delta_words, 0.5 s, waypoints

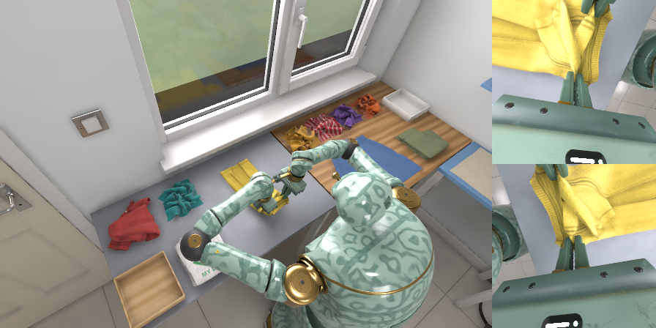R 210 963 584, -17 98 -12, -59 0 81, 5. L 125 963 523, 17 98 12, 60 -1 -80, 4. Base. Camera 1049, 4 79 61, 100 -5 0

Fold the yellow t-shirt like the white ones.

R left 39 up 41 away 52 tipaway 0 close 3 L left 40 up 40 away 53 tipaway 0 close 2 B500500500
